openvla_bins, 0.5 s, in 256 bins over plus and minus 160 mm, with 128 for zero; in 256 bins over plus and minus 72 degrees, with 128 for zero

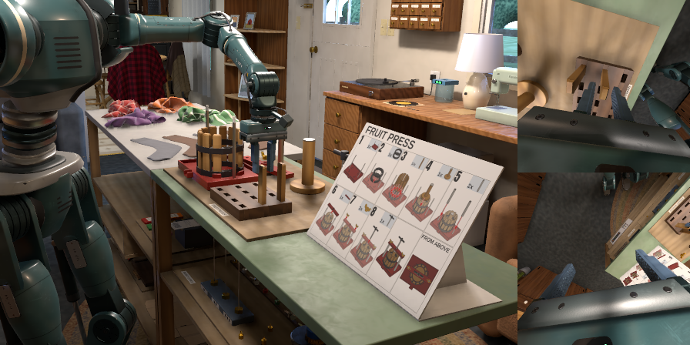R -192 -266 913, -1 96 28, 24 -27 93, 110. L 11 -13 1437, -1 96 28, -90 11 -42, 30. Base. Camera 519, 1 -96 -28

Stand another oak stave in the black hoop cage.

128 128 128 128 128 128 255 128 128 128 128 128 128 0 128 128 128
